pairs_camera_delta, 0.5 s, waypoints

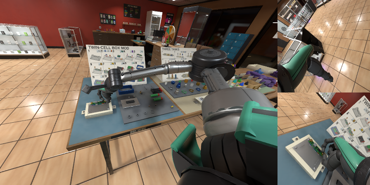R -189 48 525, -13 78 61, -60 -55 57, 0, tips 12 37 106, 25 54 108, 6 44 72, -10 40 65, -21 40 59. L -550 45 29, -9 81 59, 95 25 -20, 96, tips 15 12 123, 21 -106 124, 4 -106 125, -13 -107 122, -28 -104 102. Base. Head -40 30. Camera 400, 9 -81 -58

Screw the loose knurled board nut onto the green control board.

R: position x=+0 y=+1 z=+1 grip=+1 thumb thumb_x=+7 thumb_y=+4 thumb_z=-2 index index_x=-5 index_y=-3 index_z=-2 middle middle_x=+0 middle_y=+0 middle_z=-1 ring ring_x=+0 ring_y=+0 ring_z=+0 little little_x=+0 little_y=+0 little_z=+0 | L: position x=+0 y=+0 z=+0
